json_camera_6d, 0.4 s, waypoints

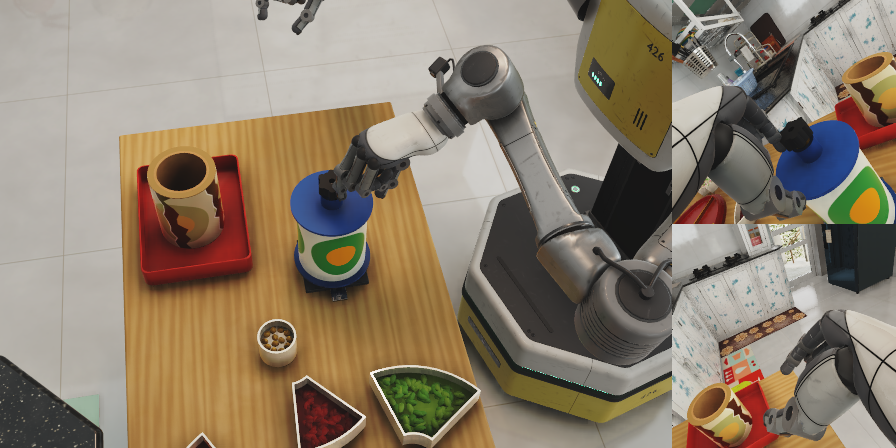R -83 -314 1268, -39 91 11, -86 -41 31, 27, tips 14 21 134, 16 81 136, 7 47 80, -11 43 71. L 33 -48 1176, -33 68 65, 84 -10 53, 32, tips 13 -15 134, 15 -79 135, 7 -47 80, -11 -43 71. Base. Camera 1805, 0 -60 -80
{"right": {"position": [-0.083, -0.314, 1.268], "rotation": [-0.326, -0.021, -0.945, -0.861, -0.405, 0.306], "gripper": 0.027, "thumb": [0.014, 0.021, 0.134], "index": [0.016, 0.081, 0.136], "middle": [0.007, 0.047, 0.080], "ring": [-0.011, 0.043, 0.071]}, "left": {"position": [0.033, -0.048, 1.176], "rotation": [-0.427, -0.725, 0.540, 0.841, -0.100, 0.531], "gripper": 0.032, "thumb": [0.013, -0.015, 0.134], "index": [0.015, -0.079, 0.135], "middle": [0.007, -0.047, 0.080], "ring": [-0.011, -0.043, 0.071]}, "base": [0.000, 0.000, 0.000]}

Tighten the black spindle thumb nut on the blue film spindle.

{"right": {"position": [-0.084, -0.314, 1.268], "rotation": [-0.327, -0.021, -0.945, -0.861, -0.404, 0.307], "gripper": 0.027, "thumb": [0.014, 0.020, 0.134], "index": [0.016, 0.081, 0.136], "middle": [0.007, 0.047, 0.079], "ring": [-0.011, 0.044, 0.071]}, "left": {"position": [0.006, -0.063, 1.188], "rotation": [-0.473, -0.704, 0.530, 0.830, -0.154, 0.536], "gripper": 0.038, "thumb": [0.013, -0.015, 0.134], "index": [0.016, -0.090, 0.135], "middle": [0.007, -0.047, 0.080], "ring": [-0.010, -0.043, 0.071]}, "base": [0.000, 0.000, 0.000]}
